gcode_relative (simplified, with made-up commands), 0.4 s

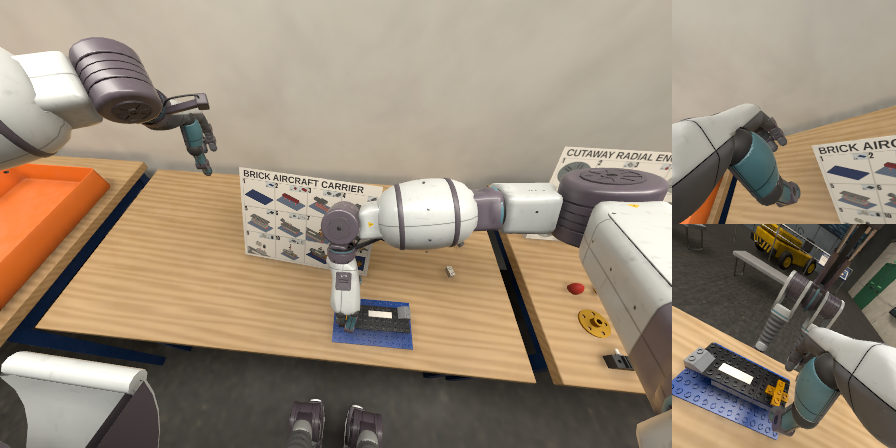R 335 -5 96, 0 -7 -100, -100 0 0, 44, tips 20 14 150, 22 102 151, 9 55 93. L 588 386 350, 0 0 -100, -93 -36 0, 69, tips 21 -13 153, 30 -103 155, 6 -102 154. Base. Camera 149 9 734, 58 7 -81, 12 -99 0

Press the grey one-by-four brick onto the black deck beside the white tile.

T1 G91 G1 X0.0 Y0.0 Z0.0 A0.0 B0.0 C0.0 S50.8
T1 M100 (thumb) 1.3 -7.2 1.8
T1 M100 (index) 1.3 9.1 3.0
T1 M100 (middle) -1.5 2.0 14.9
T2 G91 G1 X0.0 Y0.0 Z0.0 A0.0 B0.0 C0.0 S68.3
